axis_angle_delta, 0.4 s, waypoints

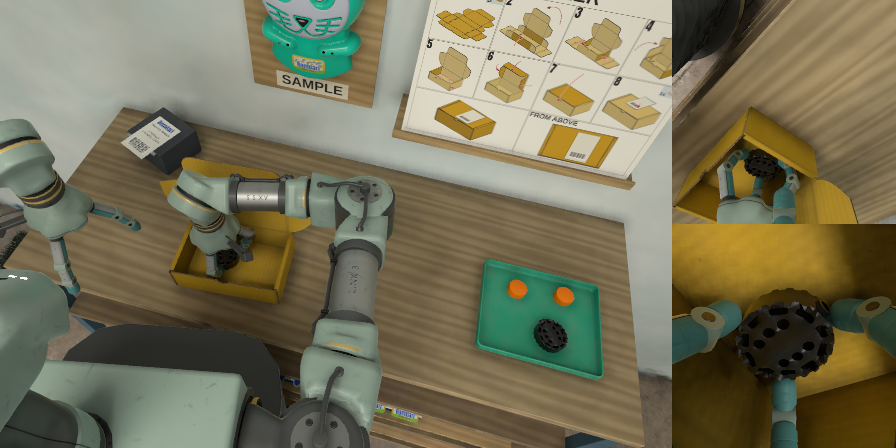R 455 14 24, 10 -2 -99, -39 92 -6, 61, tips 0 -37 146, 34 20 146, -33 19 146. L 368 215 175, 0 0 -100, 44 90 0, 142, tips 0 82 147, 70 -41 147, -71 -41 147. Base. Camera -11 -214 884, 54 0 -84, 6 -100 4

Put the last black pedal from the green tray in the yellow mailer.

right position: 0.1 0.0 2.8; gripper: 6.3; thumb: 0.0 -0.2 0.0; index: 0.0 0.1 0.0; middle: 0.0 0.1 0.0
left gripper: 14.2; thumb: 0.0 0.0 -0.1; index: 0.0 0.0 0.0; middle: 0.0 0.0 0.0
base: 0.0 0.0 0.0
